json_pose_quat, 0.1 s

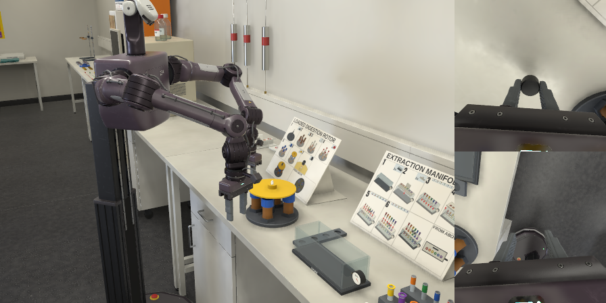R 556 -305 171, 0 0 -100, -37 -93 0, 53. L 425 242 61, 0 0 -100, 92 -40 0, 33. Base. Camera 981 -1512 810, -33 89 -32, 94 34 -2
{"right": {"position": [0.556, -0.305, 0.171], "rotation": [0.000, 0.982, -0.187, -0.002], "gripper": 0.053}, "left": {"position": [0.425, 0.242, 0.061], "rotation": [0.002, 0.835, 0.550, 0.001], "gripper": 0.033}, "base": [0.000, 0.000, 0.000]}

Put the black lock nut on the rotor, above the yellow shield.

{"right": {"rotation": [0.000, 0.982, -0.188, -0.002]}, "left": {"position": [0.450, 0.217, 0.096], "rotation": [0.002, 0.773, 0.634, 0.000], "gripper": 0.000}}
